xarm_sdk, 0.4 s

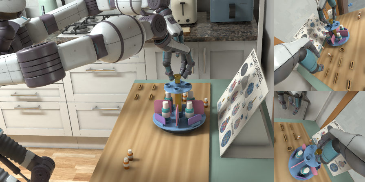R 848 8 230, 0 0 -100, 79 61 0, 33, tips 21 31 153, 33 85 154, 9 85 155. L 809 307 217, 0 0 -100, -70 71 0, 19, tips 22 -30 153, 23 -86 155, 9 -54 93. Base. Camera 963 -1377 821, -18 89 -42, 98 16 -8
right.set_servo_cartesian([848.4, 7.8, 229.6, -179.8, 0.2, 127.7])
right.set_gripper_position(238)
right.move_thumb(21.5, 31.1, 153.3)
right.move_index(33.4, 84.6, 154.4)
right.move_middle(9.3, 85.2, 154.9)
left.set_servo_cartesian([809.4, 306.7, 217.3, -179.7, 0.1, -135.4])
left.set_gripper_position(139)
left.move_thumb(21.5, -30.0, 153.0)
left.move_index(22.7, -85.8, 155.1)
left.move_middle(8.9, -54.0, 93.2)
base.move(0.0, 0.0, 0.0)

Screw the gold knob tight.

right.set_servo_cartesian([847.9, 8.7, 228.9, -179.8, 0.2, 126.0])
right.set_gripper_position(152)
right.move_thumb(21.6, 37.9, 153.3)
right.move_index(33.4, 79.4, 154.5)
right.move_middle(9.3, 77.0, 154.9)
left.set_servo_cartesian([809.6, 306.4, 217.1, -179.8, 0.1, -135.4])
left.move_thumb(21.3, -30.1, 153.1)
left.move_index(22.4, -86.3, 155.1)
left.move_middle(8.9, -54.1, 93.3)
base.move(0.1, 0.1, 0.0)
